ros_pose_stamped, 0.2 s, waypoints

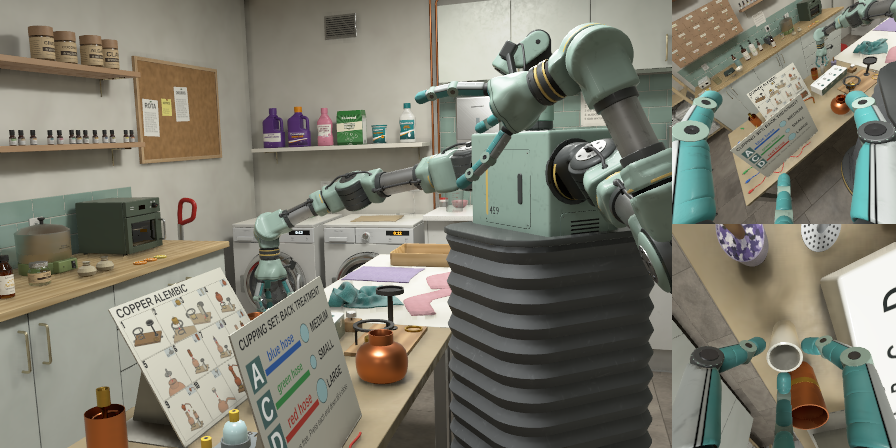R 450 -668 88, 0 0 -100, 2 100 0, 47, tips 0 -32 146, 27 15 146, -27 16 146. L 374 262 570, 40 -82 -40, -86 -48 14, 142, tips 0 82 147, 71 -41 147, -71 -41 147. Base. Camera 915 1177 569, -34 -93 -13, -94 35 -4
right_pose: {position: {x: 0.4503, y: -0.6680, z: 0.0885}, orientation: {x: -0.008, y: -1.000, z: 0.000, w: 0.002}}
right_gripper: {position: 0.0467}
right_thumb: {thumb_x: 0.0000, thumb_y: -0.0320, thumb_z: 0.1460}
right_index: {index_x: 0.0266, index_y: 0.0152, index_z: 0.1457}
right_middle: {middle_x: -0.0273, middle_y: 0.0156, middle_z: 0.1458}
left_pose: {position: {x: 0.3739, y: 0.2615, z: 0.5698}, orientation: {x: 0.741, y: -0.391, z: 0.439, w: 0.323}}
left_gripper: {position: 0.1421}
left_thumb: {thumb_x: 0.0000, thumb_y: 0.0820, thumb_z: 0.1466}
left_index: {index_x: 0.0711, index_y: -0.0411, index_z: 0.1465}
left_middle: {middle_x: -0.0711, middle_y: -0.0410, middle_z: 0.1465}
base: {forward: 0.0000, left: 0.0000, turn_left: 0.000}

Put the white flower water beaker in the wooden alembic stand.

right_pose: {position: {x: 0.4496, y: -0.6689, z: 0.0815}, orientation: {x: -0.008, y: -1.000, z: 0.001, w: 0.001}}
right_gripper: {position: 0.0527}
right_thumb: {thumb_x: 0.0000, thumb_y: -0.0351, thumb_z: 0.1463}
right_index: {index_x: 0.0298, index_y: 0.0174, index_z: 0.1464}
right_middle: {middle_x: -0.0300, middle_y: 0.0169, middle_z: 0.1460}
left_pose: {position: {x: 0.3738, y: 0.2616, z: 0.5698}, orientation: {x: 0.741, y: -0.391, z: 0.440, w: 0.323}}
base: {forward: 0.0000, left: 0.0001, turn_left: 0.001}
